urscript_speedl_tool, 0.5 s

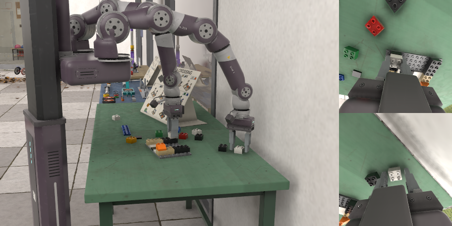R 271 460 1454, -1 100 0, 89 1 -46, 49. L 13 431 1568, 1 100 0, 34 0 -94, 31. Base. Camera 480, 0 22 98, 100 0 0

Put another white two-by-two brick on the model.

speedl(in_tool([-0.001, 0.000, 0.000, 0.00, 0.00, 0.00]), a=5) # right
rq_move(255) # right
speedl(in_tool([0.000, 0.000, 0.015, 0.00, 0.00, 0.00]), a=5) # left
rq_move(255) # left
set_base([0.000, 0.000, 0.000])
